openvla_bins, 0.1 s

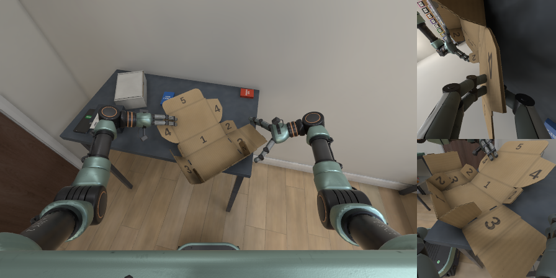R 177 1 754, -88 23 41, 5 -82 57, 126, tips 0 -101 126, 12 101 129, -12 101 129. L -147 -71 754, 90 1 44, -44 5 89, 0, tips 0 9 145, 12 -5 145, -12 -4 146. Base. Head 0 55. Camera 1444, 0 -57 -82

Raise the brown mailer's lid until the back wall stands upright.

128 128 128 128 128 128 255 128 128 128 128 128 128 128 128 128 131 124 125 138 130 136 0 128 128 128 128 128 128 128 128 128 128 128 128 128 128
